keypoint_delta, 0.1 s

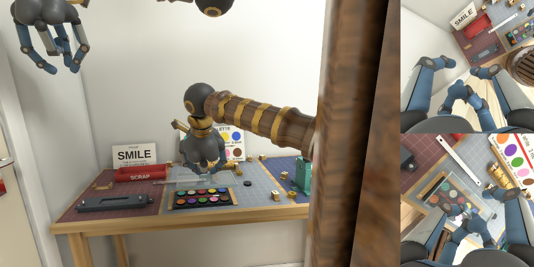R -8 299 662, -2 87 49, 100 -1 6, 24, tips 0 -12 179, 60 0 179, 0 32 181, 26 0 113. L -359 -46 596, -10 92 37, 96 0 26, 30, tips 0 22 179, 50 0 179, 0 -27 179, 26 0 114. Camera 402, -1 25 97, 100 6 0

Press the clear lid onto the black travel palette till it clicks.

R485524490514500500484501498t500508495i500500500m500489495r500500500 L499500499496500500505500502t500500501i500500500m500500500r500500500
